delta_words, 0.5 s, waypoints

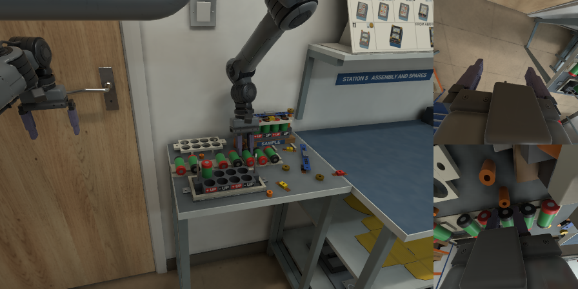R 112 481 798, 7 96 -27, 97 0 24, 31. L -436 334 641, 0 100 0, 95 0 30, 94. Base. Camera 507, 1 49 87, 100 -2 0

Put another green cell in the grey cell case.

R left 27 up 68 near 46 tipaway 26 ccw 14 tipleft 13 close 31 B500500500
